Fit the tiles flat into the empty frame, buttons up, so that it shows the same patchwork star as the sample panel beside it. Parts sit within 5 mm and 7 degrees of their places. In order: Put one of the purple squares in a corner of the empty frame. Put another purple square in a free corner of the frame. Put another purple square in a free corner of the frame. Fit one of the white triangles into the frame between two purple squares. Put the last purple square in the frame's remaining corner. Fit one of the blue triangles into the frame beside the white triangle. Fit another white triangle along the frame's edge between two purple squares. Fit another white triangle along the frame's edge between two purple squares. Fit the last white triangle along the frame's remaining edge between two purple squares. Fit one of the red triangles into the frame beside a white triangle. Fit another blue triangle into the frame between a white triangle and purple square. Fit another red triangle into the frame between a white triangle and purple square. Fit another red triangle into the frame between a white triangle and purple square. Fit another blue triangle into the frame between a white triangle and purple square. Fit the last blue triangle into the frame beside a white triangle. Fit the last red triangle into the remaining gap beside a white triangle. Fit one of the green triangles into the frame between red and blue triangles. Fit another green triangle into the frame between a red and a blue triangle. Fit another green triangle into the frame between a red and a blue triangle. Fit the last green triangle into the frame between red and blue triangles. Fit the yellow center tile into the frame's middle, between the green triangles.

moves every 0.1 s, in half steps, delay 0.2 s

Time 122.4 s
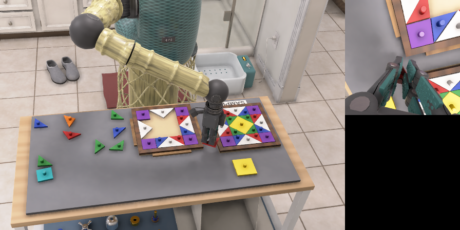C544 R550802537500600499530501596012e435701556

R393502524502474500500
R395500526502476500500
R393500526502474502500
R393502526502474502500
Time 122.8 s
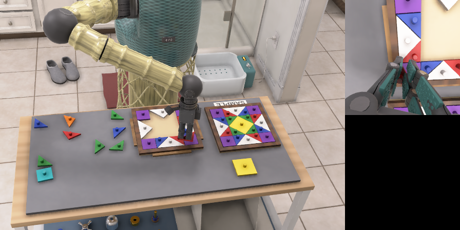C544 R527802542501600499511501599012e412701561

R399504523502474502500
R406510522500474502500
R422516518500476500500
R443520514500480500500
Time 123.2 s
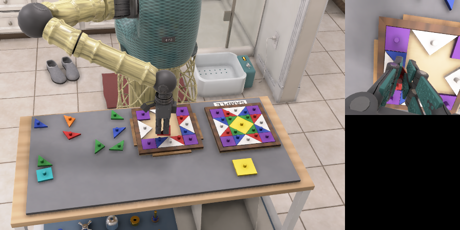C544 R505803547500600500492500600012e391703570

R469514507502488502500
hold
hold
hold
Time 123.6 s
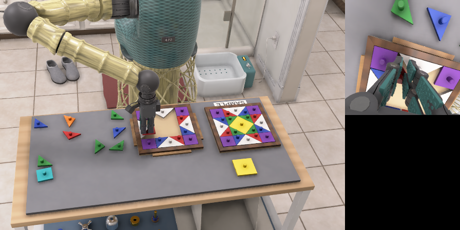C544 R494806549500600500480500598012e384705573

R500512500
R498524500498502500500
R500528500
R500524500e501518494
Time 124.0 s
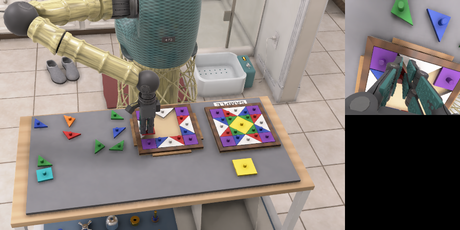C544 R494808549499600500480500598012e384706573

R500516500
R498508498
hold
R500502500
